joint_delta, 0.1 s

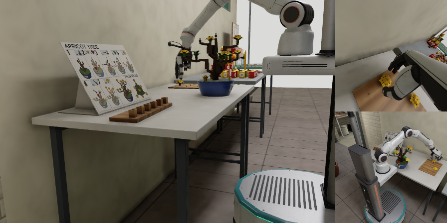R joints 23 54 74 -54 32 67, 763 -349 812, 5 3 -100, 49 -87 -1, 65, tips 21 24 177, 34 110 178, 9 110 178, -14 57 94, -30 55 84. Torso joints 526. Base. Camera 70 1471 945, 39 -90 -19, -92 -39 -2

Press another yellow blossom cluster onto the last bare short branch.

R500516499480486531492t500505500i500495500m500495500r500500499l500500500
